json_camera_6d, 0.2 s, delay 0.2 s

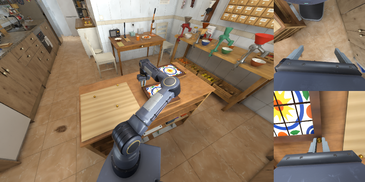R 59 -59 869, 0 68 73, -93 27 -25, 17. L -462 362 131, 0 68 73, -20 72 -67, 110. Base. Head -79 47. Camera 666, 0 -68 -73
{"right": {"position": [0.059, -0.059, 0.869], "rotation": [0.370, 0.677, -0.636, -0.929, 0.270, -0.253], "gripper": 0.017}, "left": {"position": [-0.462, 0.362, 0.131], "rotation": [0.981, 0.143, -0.135, -0.197, 0.717, -0.669], "gripper": 0.110}, "base": [0.000, 0.000, 0.000], "head": [-1.373, 0.820]}

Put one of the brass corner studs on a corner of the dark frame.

{"right": {"position": [0.058, -0.057, 0.872], "rotation": [0.378, 0.679, -0.629, -0.926, 0.278, -0.256], "gripper": 0.000}, "left": {"position": [-0.462, 0.362, 0.131], "rotation": [0.981, 0.143, -0.135, -0.196, 0.718, -0.668], "gripper": 0.110}, "base": [0.000, 0.000, 0.000], "head": [-1.373, 0.820]}
